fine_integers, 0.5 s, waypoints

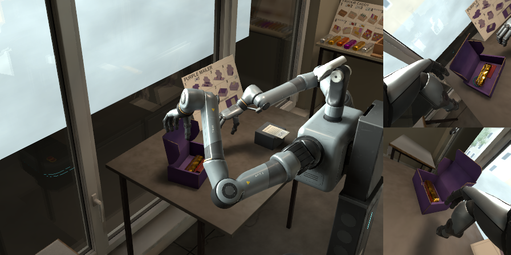R 550 -47 134, 11 19 -98, 55 81 22, 61, tips 17 8 124, 27 86 125, 6 86 125, -16 86 121. L 534 310 320, -2 0 -100, -96 29 2, 71, tips 17 -4 124, 28 -91 125, 6 -91 125, -16 -90 121. Camera -402 1477 1263, 51 -68 -53, -80 -60 0
54997,-4669,13438,8982,29421,3333,6127,1659,788,12362,2709,8555,12471,560,8574,12472,-1608,8596,12111,53381,31034,31985,18638,-25105,-243,7114,1665,-359,12421,2761,-9117,12517,560,-9129,12493,-1646,-9008,12092

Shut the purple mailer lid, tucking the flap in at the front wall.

53668,-2419,10090,5243,29545,6240,6148,1667,741,12361,2683,8583,12469,560,8601,12474,-1581,8592,12109,54178,18359,31735,23444,-20564,-158,3783,1719,-1970,12311,2630,-7651,12465,560,-7806,12437,-1563,-7794,12096
